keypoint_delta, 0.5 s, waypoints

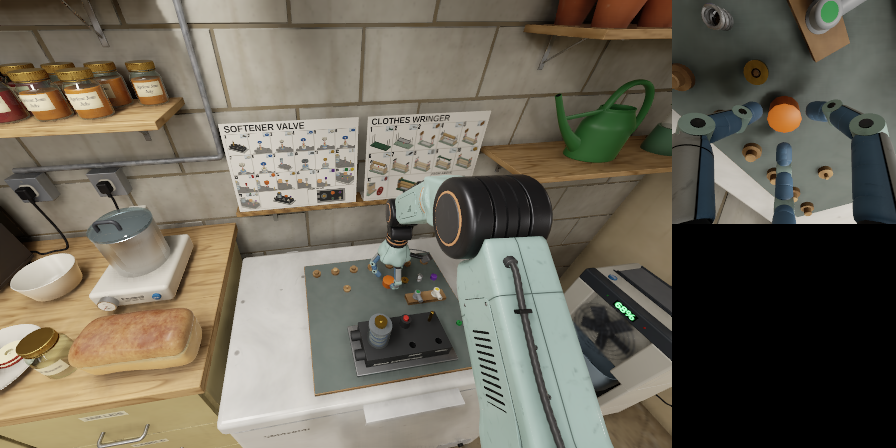R 169 654 544, 0 100 0, -78 0 -62, 50, tips 0 -33 146, 29 17 147, -29 17 147. Base. Camera 704, 0 63 78, 100 0 0

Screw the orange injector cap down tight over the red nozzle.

R500517499504500504497500498t500500500i500500500m500500500 B500500500
